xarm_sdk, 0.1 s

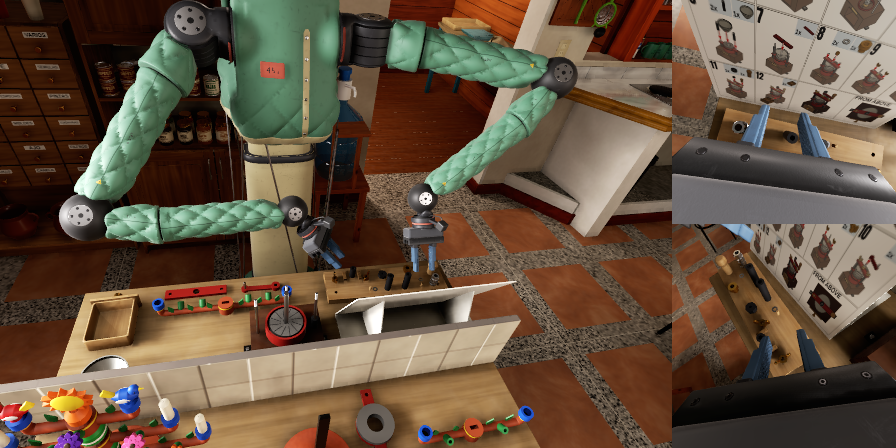R 458 120 142, 30 64 -71, 91 -42 1, 36. L 521 371 141, 57 -1 -82, -1 -100 0, 41. Base. Camera 1236 -126 975, -73 21 -65, 21 97 9
right.set_servo_cartesian([458.5, 120.0, 142.0, 179.3, -44.9, 65.8])
right.set_gripper_position(276)
left.set_servo_cartesian([521.1, 371.4, 141.3, 179.8, -34.9, -0.2])
left.set_gripper_position(315)
base.move(0.0, 0.0, 0.0)

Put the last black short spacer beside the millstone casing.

right.set_servo_cartesian([436.8, 161.8, 114.9, 180.0, -44.9, 71.3])
left.set_servo_cartesian([505.1, 419.1, 117.7, 179.9, -34.9, -0.3])
base.move(0.1, -0.1, 0.0)
